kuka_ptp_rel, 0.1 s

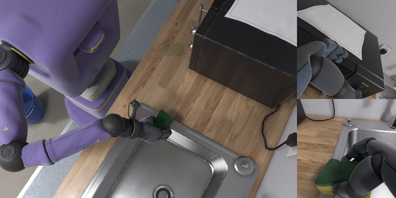R joints 104 48 -99 103 70 -45 90, 599 -152 990, 1 59 -81, 97 -18 -13, 39, tips 17 12 106, 26 66 107, 7 67 107. L joints 65 52 -9 120 70 -87 106, 521 271 1222, 37 -84 -39, -84 -48 25, 83, tips 17 11 104, 26 -92 107, 7 -92 107. Torso joints 292. Camera 724 -323 1878, -22 25 -94, 86 51 -7

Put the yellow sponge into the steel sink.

R: PTP_REL {A1 -0.57, A2 -0.43, A3 0.19, A4 -5.07, A5 4.75, A6 -0.89, A7 -7.66}
R: GRIP(24.0)
